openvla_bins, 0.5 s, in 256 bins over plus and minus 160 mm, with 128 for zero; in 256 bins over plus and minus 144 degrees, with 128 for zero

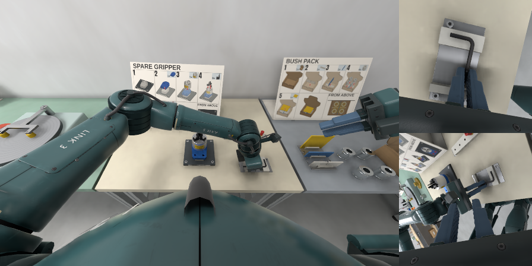R 354 -11 368, -67 30 68, 67 64 38, 22. L 209 129 521, 36 62 70, -1 75 -66, 6. Base. Head 0 48. Camera 1345, 0 -67 -74

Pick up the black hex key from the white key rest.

128 128 128 128 128 128 50 128 122 122 128 128 128 0 128 128 128 128 128
